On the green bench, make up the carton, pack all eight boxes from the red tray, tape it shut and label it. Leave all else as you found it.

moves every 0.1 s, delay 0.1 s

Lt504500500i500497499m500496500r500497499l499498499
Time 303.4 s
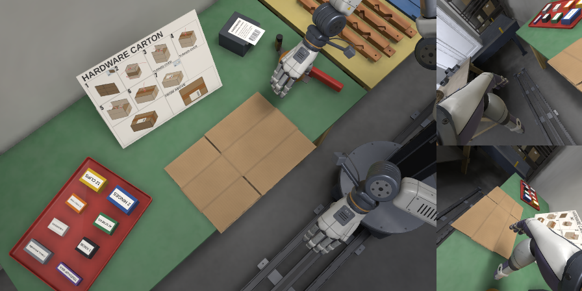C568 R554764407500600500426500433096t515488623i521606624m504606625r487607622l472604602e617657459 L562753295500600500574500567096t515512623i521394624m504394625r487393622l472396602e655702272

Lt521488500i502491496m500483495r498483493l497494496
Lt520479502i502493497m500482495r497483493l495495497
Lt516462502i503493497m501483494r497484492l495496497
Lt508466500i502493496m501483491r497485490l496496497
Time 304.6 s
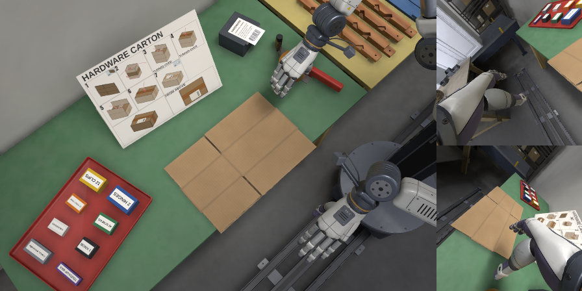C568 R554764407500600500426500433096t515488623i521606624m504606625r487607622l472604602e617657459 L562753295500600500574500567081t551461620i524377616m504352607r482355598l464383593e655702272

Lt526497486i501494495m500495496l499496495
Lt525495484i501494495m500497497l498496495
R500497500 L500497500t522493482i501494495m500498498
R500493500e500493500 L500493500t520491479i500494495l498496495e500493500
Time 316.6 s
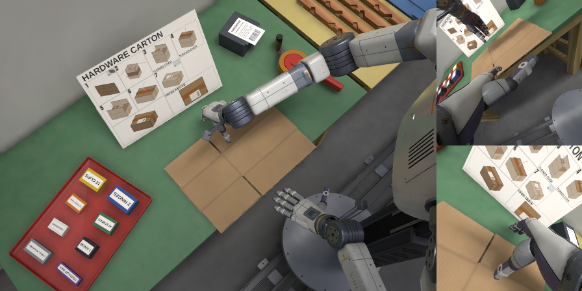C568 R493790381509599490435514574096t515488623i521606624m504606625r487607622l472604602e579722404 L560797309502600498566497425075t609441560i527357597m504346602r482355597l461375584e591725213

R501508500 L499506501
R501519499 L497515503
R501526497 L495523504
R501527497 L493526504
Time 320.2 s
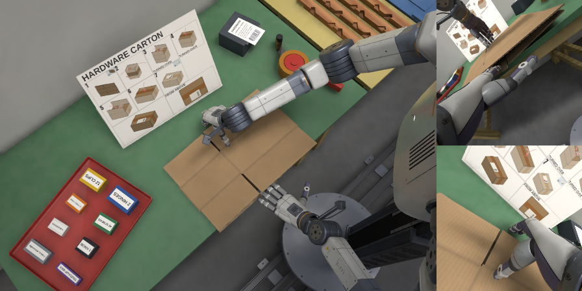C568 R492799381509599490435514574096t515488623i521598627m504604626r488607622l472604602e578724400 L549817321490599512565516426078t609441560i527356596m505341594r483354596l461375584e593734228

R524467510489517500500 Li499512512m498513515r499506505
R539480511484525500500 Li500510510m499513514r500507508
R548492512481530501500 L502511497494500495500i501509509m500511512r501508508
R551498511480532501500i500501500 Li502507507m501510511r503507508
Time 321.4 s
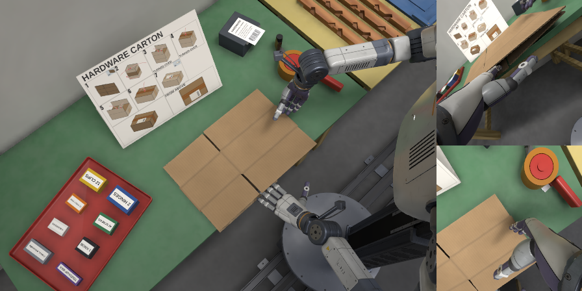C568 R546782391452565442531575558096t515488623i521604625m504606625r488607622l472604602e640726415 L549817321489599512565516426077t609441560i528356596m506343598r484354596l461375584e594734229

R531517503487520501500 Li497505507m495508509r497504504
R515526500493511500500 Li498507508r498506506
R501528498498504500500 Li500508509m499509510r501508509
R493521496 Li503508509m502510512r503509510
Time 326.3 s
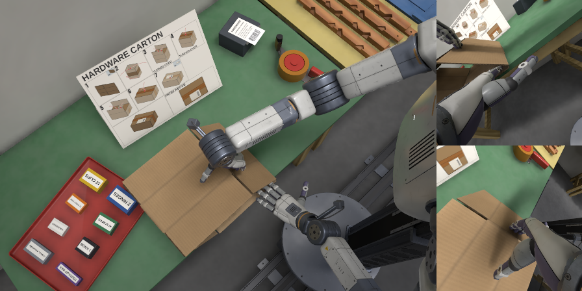C568 R494770338468591472568542559096t515488623i522606624m504606625r488607622l472604602e564719373 L548816321490599512566516427076t609441560i528357597m507344599r482354596l461375584e593733229

Li492503502m500514514r501507508
Lm500514514r502503503
Li495503502r503498497
Li500502502m503514514r505496494
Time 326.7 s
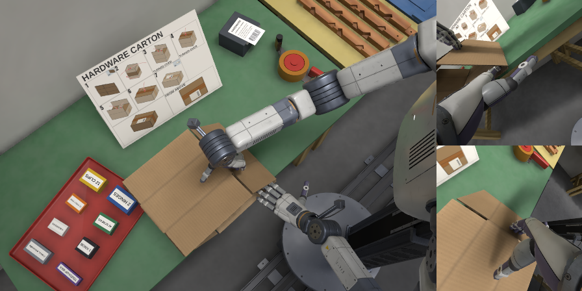C568 R494770339468591472568542559096t515488623i522606624m504606625r488607622l472604602e564719373 L548816321489599512566516426075t609441560i523357596m503345599r480355597l461375584e593734229

Li504502503m504514514r506497495
Li508504506m507514514r504500499
Li510505507m508514514r499503503
Rm501501500 Li511507508m509514515r497503505
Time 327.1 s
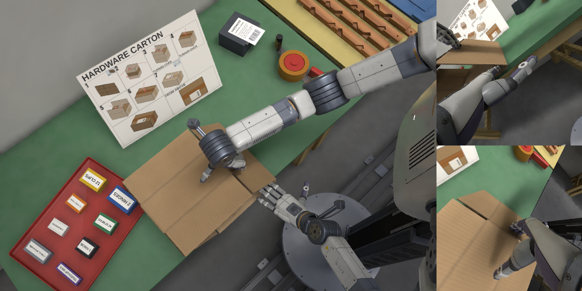C568 R494770338468591472568542559096t515488623i522606624m504606625r488607622l472604602e564719373 L548817321490599512566515426077t609441560i526355595m504343597r486352593l461375584e593734229

Li510508507m508514514r496502504
Li509502502m505514514r496503504
Li506499498m502514515r495505505
Li501500499m499514514r495506506
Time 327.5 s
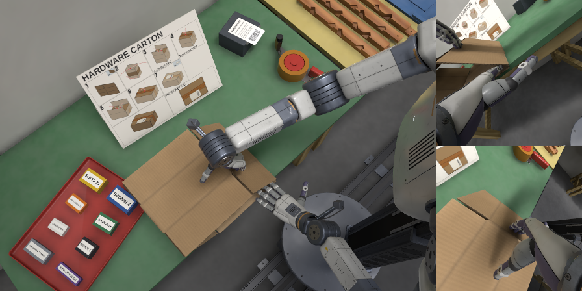C568 R494770338468591472568542559096t515488623i522606624m504607625r488607622l472604602e564719373 L548817321490599512566516427076t609441560i533356596m507344598r483354596l461375584e593734229

Li493498497m498514514r496508508
Li487497496m498514515r498509510
Rm499499499 Li487501500m500514514r501510511
Li491503503m503513514r505511512
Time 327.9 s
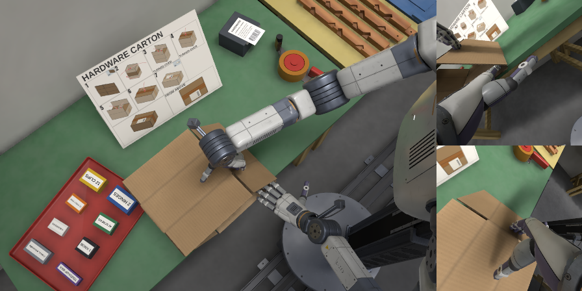C568 R494770339468591472568542559096t515488623i522606624m505607625r488607622l472604602e564719373 L548817321490599511565515426078t609441560i525353592m502344598r478354596l461375584e593734229

Rm499499500 Li502504505m506514514r508511511
Li506501503m508513514r511509509
R505496506497500503500e508506514 Li510501503m509513513r512508508
R515488515492500508500e524517534 Li511503503m508512512r511508507
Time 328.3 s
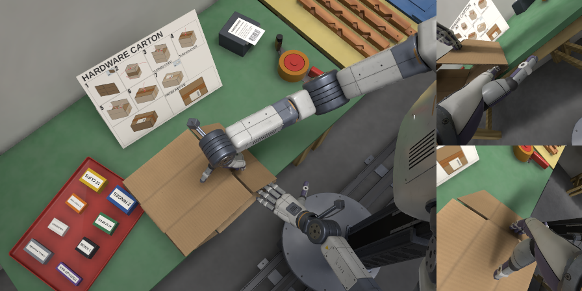C568 R494770339468591472568542559096t515488623i522606624m504607625r488607622l472604602e564719373 L548816321489599511565516426076t609441560i523356595m504344599r482355598l461375584e593734229

R526480524487499514500e542524547 Li511505504m505513513r509507507
R533474532484499518500 Li509502501m501513514r504507507
R538475536484499518500 Li503503502m496513513r499507507
R541480537485499517500 Li496503503m493513513r495508508
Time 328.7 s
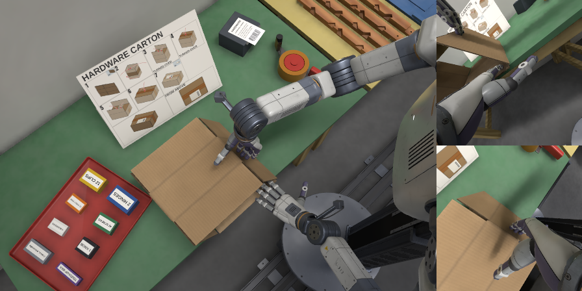C568 R505761348450575457556566550096t515488623i522606624m503606625r488607622l472604602e580728391 L548817321489599512566516427076t609441560i534356596m508344599r486355597l461375584e593733229

R542486538486499514500e575511536 Li488504504m492514514r493508508
R542491539488500512500e578509520 Li487504505m493513513r495508508
R542495539493500508500e574507505 Li487504505m497512513r498508508
R542500538e563498507 Li489505506m503512513r504508508
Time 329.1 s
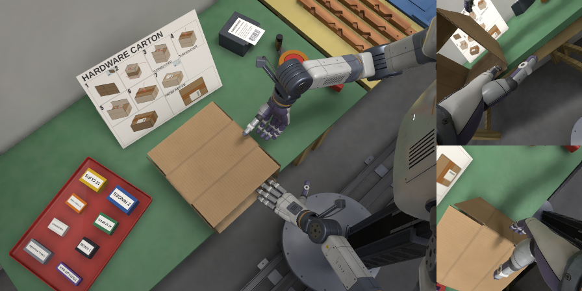C568 R523754364438555444541583536096t515488623i522606624m503606625r488607622l472604602e610733405 L549816322489599512565516426075t609441560i524357596m498345599r477356597l461375584e593734229

R540500538501500499500 Li494505506m510512513r510507508
R539496538504500495500 Li502504505m514514514r514507507
R539493539506500493500 Li509503503m514514514r514506507
R540492541508500491500 Li513497496m513515514r513506506
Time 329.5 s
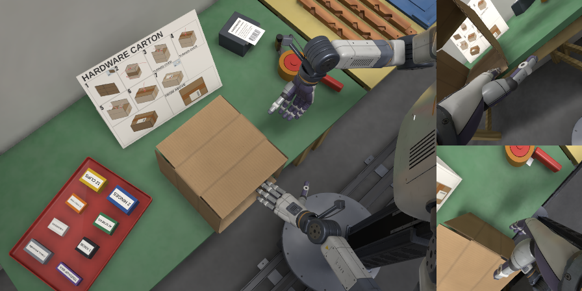C568 R540753379439558446543581539096t515488623i522606624m503606625r488607622l472604602e633729411 L548816321489599512565516426075t609441560i522357598m504345600r483356598l461375584e593733229

R540498545510498489500 Li513497494m511515514
R539510553513497487500e524469531 Li512497494m507514514r504505505
R538521559515496485500e524466530 L506505499i505496494m501514514r497505505
R538528560515495486500e523467524 L505494500i495495493m496514514r491505505
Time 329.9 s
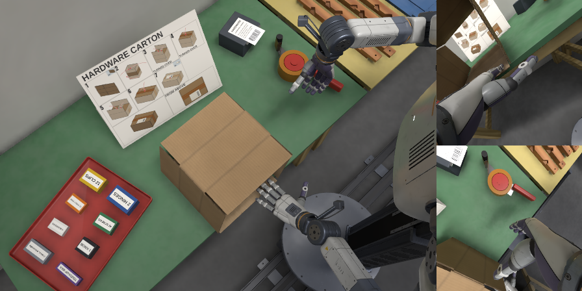C568 R556753397449573453552569550096t515488623i522606624m503606625r488607622l472604602e645719423 L548817321489599512566516427076t609441560i536355595m510344599r489355597l461375584e593734229

R537532558513495487500e522469518 L505484497495501496500i490496496m491513513r487505504
R537535555513495488500e519472515 L507478491i491500501m489511510r487501500
R537536554513495489500e515475512 L515478482498500498500m488503502r498497497
R537539553512495489500e510481509 L524483473i498503504m498493493r505496496
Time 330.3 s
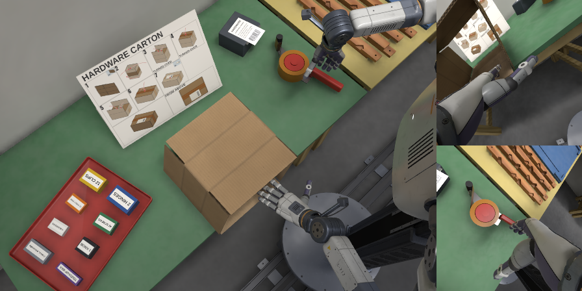C568 R574769425470590468559544567096t515488623i522606624m503606625r488607622l472604602e654705431 L550809319492599509566512426071t609441560i528353592m500358612r475359601l461375584e591732224

R531535546510495491500 L528488469i499503504m505490491r507497497
R524530535508496493500 L526491471i500503503m508491492
R515520521505498496500 L518494480
R506509509503500498500 L509498490
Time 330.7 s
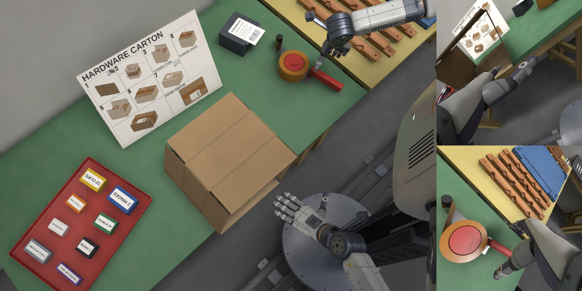C568 R587783443483596478559528576096t515488623i522606624m503606625r488607622l472604602e657699434 L561803307493599508567511426074t609441560i527356597m503347603r482356598l461375584e598724213

hold
hold
hold
R500501500
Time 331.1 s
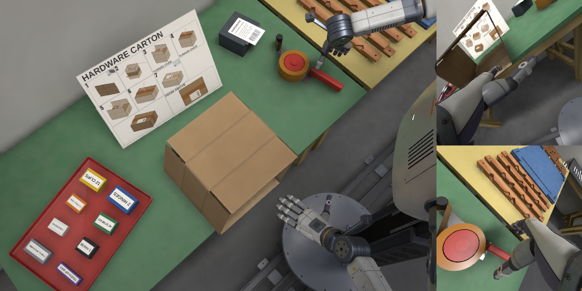C568 R588784444484597480559526576096t515488623i522606624m503606625r488607622l472604602e657700434 L562803305493599508567511426075t609441560i527357597m504347602r482356597l461375584e600722211

hold
Rt500511501i499483501m501488500r500488500l500491505 L498494501502501501500t494520522i495537525m500548523r506549524l508518518
R498500500 L494483502505502503500t477535543i494557529m500559523l511529523
Rt500515501i500485501m500488500r500488500l500491504 L488468502509503506500t451544554i495552523
Rt500512500i500488500m500488500r500488500l501491503 L482453504514505509500t425537544i498532507r501519503e497483480
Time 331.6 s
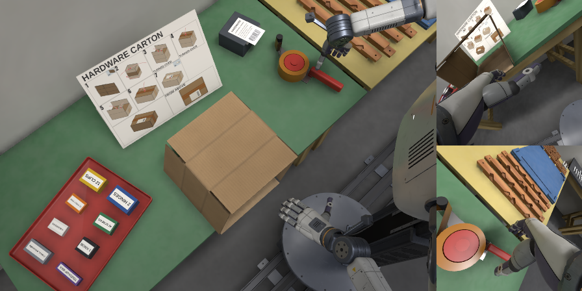C568 R587784444484597480559526576084t515496624i521593625m504597625r488598622l472598606e657700434 L561800306491599511565514426057t604457581i523386618m504384624r487391619l468390598e600721209

Rt500513500i500494500m500488500r500488500l501492502 L476444506520507512500t426521523i500509501m500512500r500513501l501506503
Rt500505500i500495500m500489500r500489500l500490502 L472443508523508514500i500506500m500512500r500512500l501508503
Rt500505500i500497500m500495500r500495500 L469446509526509516500t477502500i500504500m500512500r500510500l501508503
R500500500t499500500i500499500m499500500r500497500 L467452510527510517500t494499499m500505500r500505500l501508502
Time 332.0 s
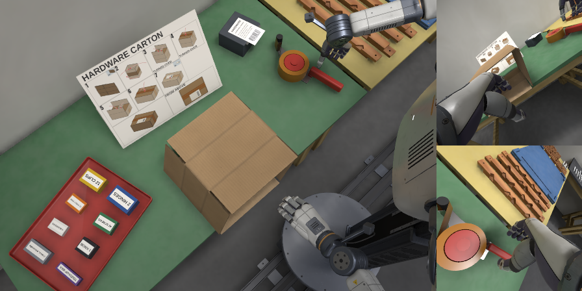C568 R587784444484597480559526576058t515510624i521583625m504583625r488584622l473587609e657700434 L551778309478590537554543428064t521493625i521416625m504411625r488414622l472406607e602715202

Rt500511500i500494500m500499500 L467463509527510516500t498494500m500505500r500503500l501506500
Rt500503500i500499500 L464471509528510517500t500497500i500503500m500502500l501505500
Rt501511499i500494500m500496500 L465482509526508516500t501483499i500510499m500507499
Rt500497500i500502500m500499500 L468493508523507514500t500495500i500503500m500502500l500501500
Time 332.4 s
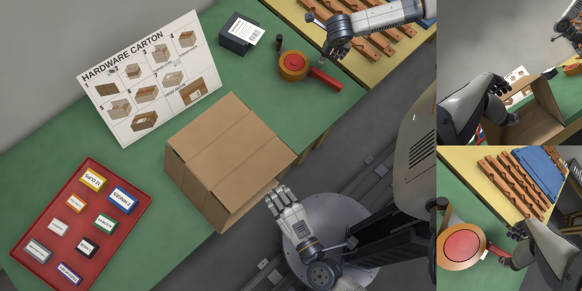C568 R587784444484597480559526576049t515516625i521579625m504581625r488581622l472583609e657700434 L537760315468562572530578445055t515489625i521420625m504419625r488419622l472416609e613722215

L477500506517505510500t501482497i500507499m500505499
Ri500503500 L490501503508503505500t499506500i500494500m500498500
L499500501502501501500i500494500
hold
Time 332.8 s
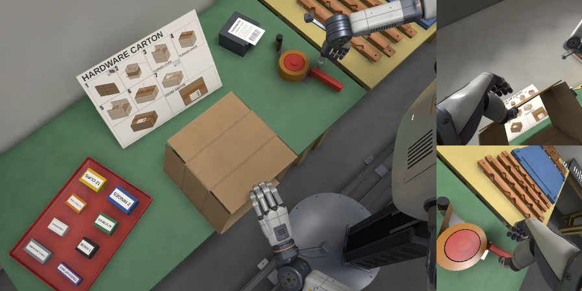C568 R587784444484597480559526576050t515514624i521580625m504580625r488581622l472583609e657700434 L527757318466538586514592465038t516477623i521427625m504423625r488419622l473417609e607731228

hold
Lt500501500
hold
hold
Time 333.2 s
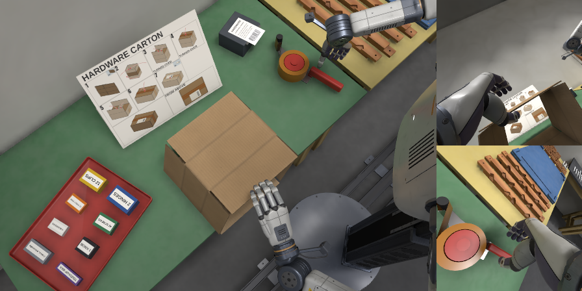C568 R587784444484597480559526576052t515513625i521580625m504580625r488581622l472583609e657700434 L527757318467538586514593465052t515487624i521420625m504420625r488419622l472417609e607731228

L500500500
hold
hold
hold
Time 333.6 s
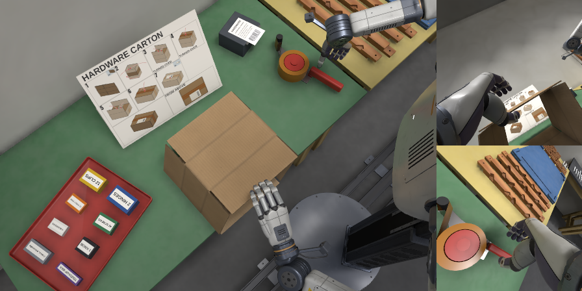C568 R587784444484597480559526576052t515513625i521580625m504580625r488581622l472583609e657700434 L527757318467538586514593465052t515487624i521420625m504420625r488419622l472417609e607731228

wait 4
R499510498t500512500i500488500m500488500r500488500l500489500 L497504508t500495500i500505500m500504500r500505500l500505500
R497521495 L494507516
R495528494t500512500i500488500m500488500r500488500l500490500 L492509522t500495500m500504500r500505500l500505500
R495528495t500511500i500492500m500492500r500489500l500489500 L492509522t500496500i500504500m500504500r500505500l500505500
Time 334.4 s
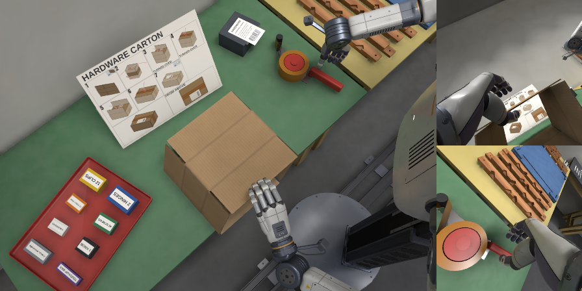C568 R587788443484597480559526576036t515521625i521572625m504572626r488573622l472575610e656703432 L526759321467538586514593465046t515484624i521423625m504423625r488423622l472421609e605733230

R496527495t500503500r500495500l500495500 L492509521t500496500i500504500m500504500r500505500l500505500
R496524495t500504500i500495500m500495500r500495500l500494500 L493508519i500504500m500504500r500505500l500505500
R499516496t501504498i500498499m500499499r500495500l501494500e494508496 L496505511t500496500i500504500m500504500r500505500l500505500
Rt501509498i500496499m500498499 L499502504t500496500i500504500m500504500r500505500l500505500
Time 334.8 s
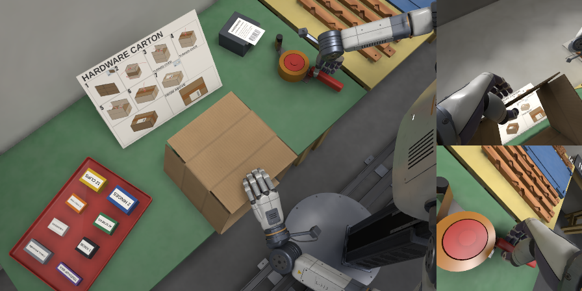C568 R585799441484597479559526576022t515527625i521564626m504564626r488564622l472567610e652711427 L523762330467538587514593465037t515479624i521428625m504428625r488428622l472427609e600736237

Rt501512497i500495499m500497499r500495500l500495500 Lt500496500i500504500m500504500r500505500l500505500
Rt501513497i500495499r500497499 Lt500496500i500504500m500504500r500505500l500505500
Ri500494498 Lt500496500i500504500m500504500r500505500l500505500
Rt501514496m500497499r500496498 Lt500496500i500504500m500504500r500505500l500505500
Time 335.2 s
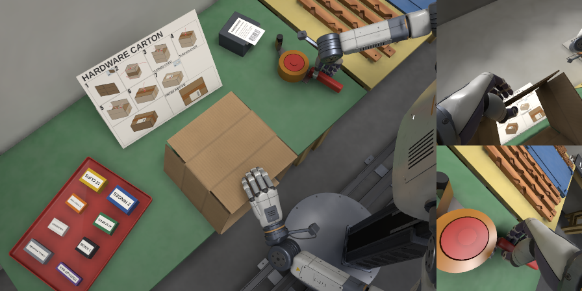C568 R585801440484597480559526576019t515529624i521563625m504563625r487561623l472560610e652711427 L522763331467538586514593465028t515475624i521432625m504432625r488434622l472433609e600737238

Rt501516496i500493498 Lt500496500i500504500m500504500r500505500l500505500
Rt501517495m500496499r501497499 Lt500496500i500504500m500504500r500505500l500505500
Rt501518495i499492498 Lt500496500i500504500m500504500r500505500l501505500
Rt501519494 Lt500496500i500504500m500504500r500505500l501505500
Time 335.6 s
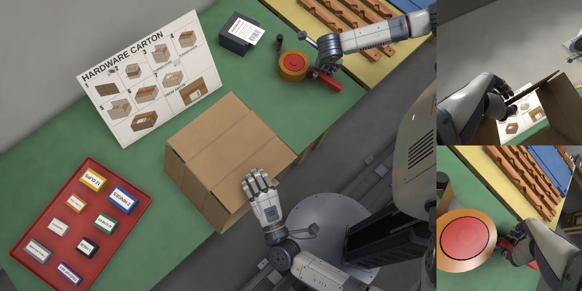C568 R585801440484597480559526576019t515529624i521563625m504563625r487561622l472560610e652711427 L522763331467538586514593465018t515470624i521437625m504437625r488441622l472439609e600737238

Rt501520494i499491497m501495498 Lt500496500i500504500m500504500r500505500l500505500
Rt501521493 Lt500495500i500504500m500504500r500505500l500505500
Rt501522493i500490497r500496498 Lt500495500i500504500m500504500r500504500
Rt501523492 Lt500495500i500505500m500504500r500501500
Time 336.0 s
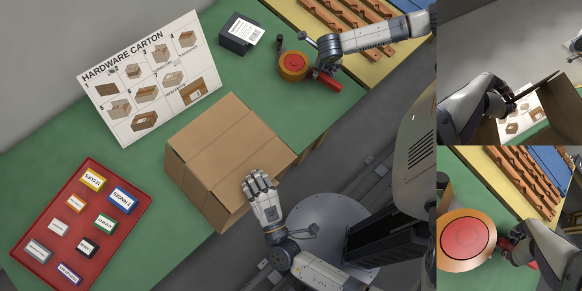C568 R585801440484597480559526576018t515529624i521562625m504563625r488561622l472560610e652711427 L522763331467538586514593465009t515466624i521442625m504442625r488446622l472445609e600737238

Rt502524492i500489497m500494498 Lt500501500i500505500m500504500r500500499
R499501497t502525491i499488496 L500498501499500499500t500501500m500504500
R499501484500501500500t502524492 L499487501494500495500t501484494i499507497m500503498r500503498l500501500
R499501470499502500500t501523492i499489496r500497499 L497474503488501490500t504467485i499513493m500505496r500504498
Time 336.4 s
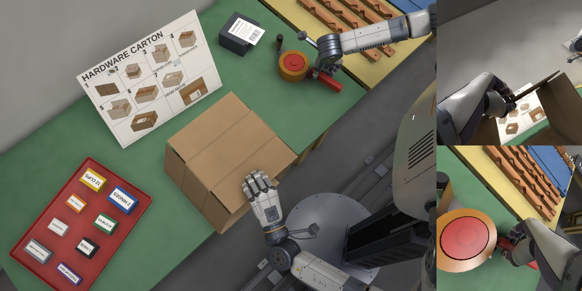C568 R585801440484597480559526576018t515530624i521562625m504563625r488561622l472560610e652711427 L522763331467538586514592464005t515466625i521446626m504446625r488447622l472447609e600736238

R500501461499502500500t500521493m500495498 L493466508484500486500t506458477i498519490m500508495r501504498
R499501460500502500500t499520493 L488465515483498484500t505463479i499520490m500510495r501504498
R498501467500502500500 L486472517486497486500r501505498
R498501476e499506492 L485480517490497489500m501510495
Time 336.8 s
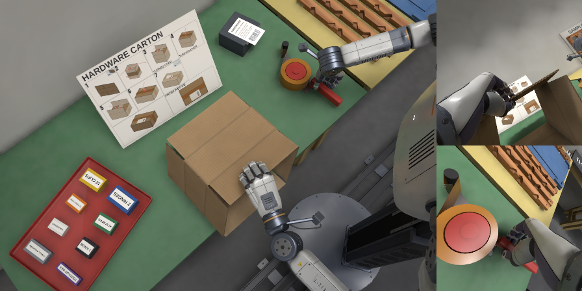C568 R584801426483597481562526575018t517530624i520564625m504562625r487560621l472560610e652716422 L520751335476560576529580447000t516460623i522446625m504446624r488447621l472448609e584729220

R498501481t498521493 L485487516491497490500i500521490
R499501482499501500500 L485489516491497491500t506465480
R500501479 L483489517490497490500e430461511
R499501476 L480488521488497488500e436462522
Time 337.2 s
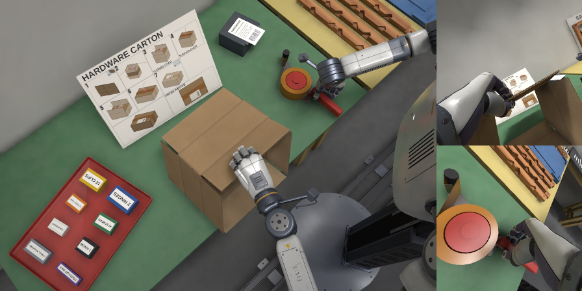C568 R584801417483597481563526573018t516530624i520564625m504562625r487560621l472560610e652719418 L514744342482572567541567439000t515460623i519446625m503445625r487447621l472448609e550714215

R499501473500501500500 L477486524486496487500e441463530
R498501469500502500500 L474486530484496485500e442459540
R498501464499502500500 L470487536483495482500e441450551
R498501461499502500500t497521493i500487496 L465492540481494480500e446445561
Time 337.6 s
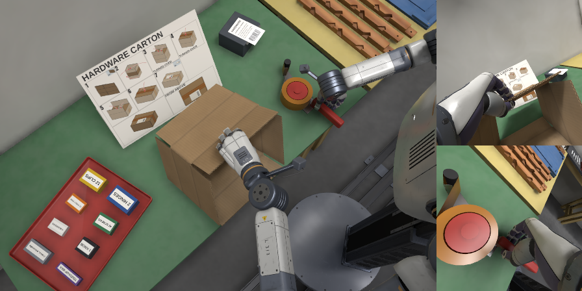C568 R583801406483597481564525572018t516530624i520564625m504562625r487560621l472560610e651723413 L506738351492584553554549431000t514460623i519446625m504445625r487446622l472448609e526699227

R497501461 L462501541481494479500e458447567
R496501461500502500500 L461510541482494479500i500519490m501512494r501508496l500501499
R496501461500502500500 L460518540482493478500t506463479i500519490m501511495r501506498
R496501462499502500500e501513465 L462524536483492479500
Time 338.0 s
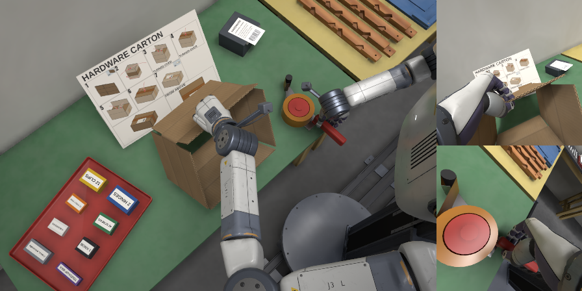C568 R583801391483597481566526571018t516530624i521563625m504563625r487560621l472560610e650728403 L495732366509593535565522428000t514460623i520447625m504444625r487444622l472447609e508677253

R495501464499502500500t497520493i500488496e505512457 L466527532484492480500r501506498
R496501470e505509461 L474531523486494483500
R496501484 L486535510491496487500
L494539500494497491500
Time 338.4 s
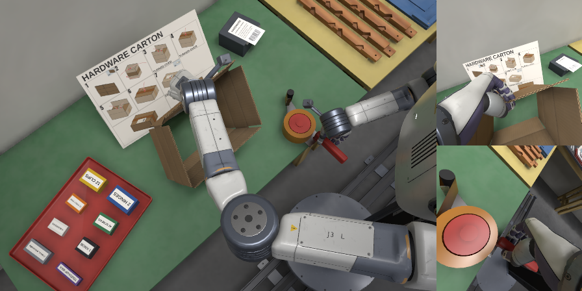C568 R583801375482597482568526568018t515530624i521563625m504563625r487560621l472560610e651733388 L480733384529594518572491432000t515461623i521448624m505443625r488442622l474445609e508670280

L498543493r500507497l499504499
Rt498522492 L500544489494497493500
R497500500
L501500502500498497500i499525487r500501500
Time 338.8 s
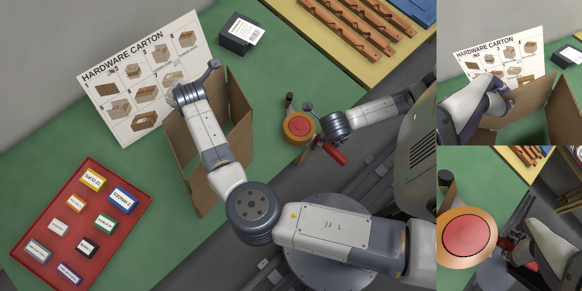C568 R582801373482597482568526568018t515530624i521563625m504563625r487561621l472560610e651734386 L478745383534593513573483434000t516457622i521444625m504445625r488446620l473447609e511677286

hold
hold
Rt498523492i499488496m501494498r501497499
hold
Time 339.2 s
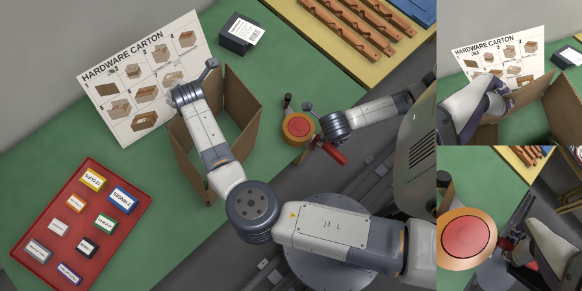C568 R582801374482597481568526568018t515530624i521563625m504563625r487561621l472560610e651734386 L479745384536592514574481435000t515457623i520445625m504445625r488445621l473448609e511677287

L499501500
R499501500r500497499 L499501501
hold
hold
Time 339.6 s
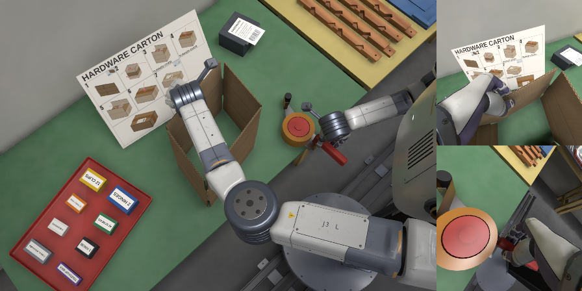C568 R582801374482597482568526568018t514530624i521563625m504563625r488561621l472560610e651734386 L478745384536592514574481435000t515457623i520445625m504445625r488445621l473448609e511677287

hold
Rt499518494i500490497m500495498r500498499 Lt503472486i500520491m500508496
Rt499507498i500496499m500498499r500499500 Lt501489495i500508497m500503498r500501500
Rt500499500i500501500m500501500r500501500l500501500 Lt500501500i500499500m500499500r500499500l500499500
Rt500497500i500503500m500503500r500503500l500503500 Lt500503500i501497500m500497500r500497500l500497500
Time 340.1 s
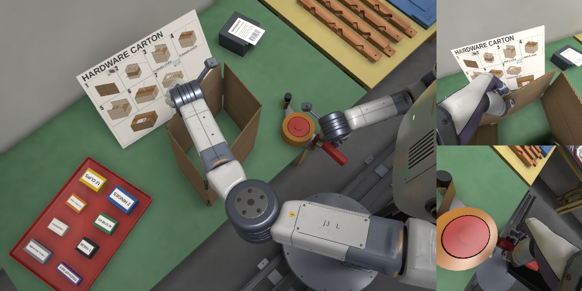C568 R582801374482597482568526568018t514530624i521563625m504563625r487561621l472560610e651734386 L478745384536592514574481435000t515458623i519445625m504445625r488446621l473448609e512677287

Rt500496500i500505500m500505500r500505500l500506500 Lt500504500i500495500m500495500r500495500l500494500
Rt500493500i500508500m500508500r500510500l499513500 L500500500500501501500t500509500i501492500m500492500r500492500l499491500
Rl500512500 L500500500t500509501i501494500m500495500
Rt501497500i500503500m500504500 L500500500500500500500i501497500l500492501
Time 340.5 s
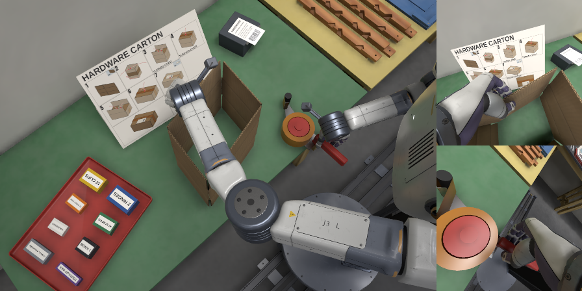C568 R582801374482597481568526568028t514525624i521568625m504568625r487566621l472566610e651734386 L478745384536592514573481435008t515463623i520440625m504440625r487441621l473443608e511677287

Rm500501500l501503499 Lt500503501r500498501
hold
hold
hold
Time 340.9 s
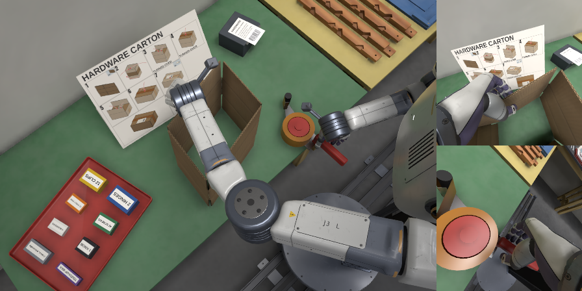C568 R582801374482597481568526568035t515522624i521571625m504572625r487572621l473574609e651734386 L478745384536592514573481435018t515470624i521437625m504437625r487436622l473435609e512677287

R500499501 L499499499
R503488503e507498496 L496489498
R505475506 L491476496
R506470517497495500500 L489465493500501501500
R504471532494488499500l500499500 L490459489501502502500
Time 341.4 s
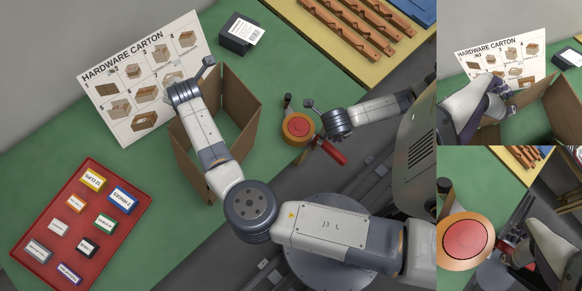C568 R583796375482597481568526568035t515522624i521571625m504572625r487572621l473574609e653733386 L476741383536592514573481435018t515470624i521437625m504437625r487436622l473435609e511675286

R500479545490480498500 L502462479503506506500
R495487552488475498500e502476558 L517468469506512510500e488481443
R488484554487472500500e497471562 L528471458507516513500e492482431
R481472555486470502500 L536470451508519515500e499486426
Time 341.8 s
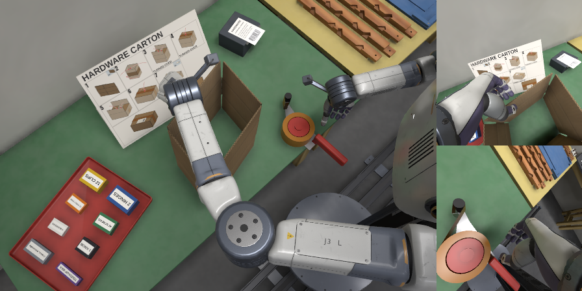C568 R583787391491593465550535580035t515522624i521571625m504572625r487572621l473574609e656725404 L477725375529595515568491428018t515470624i521437625m504437625r487436622l473435609e506667271

R473460551485468504500 L541468446509521516500e507488421
R467451544486467506500 L541468446510521517500e514489425
R463446535488467508500 L540469447510521517500
R460444526490468510500 L540470448509521516500
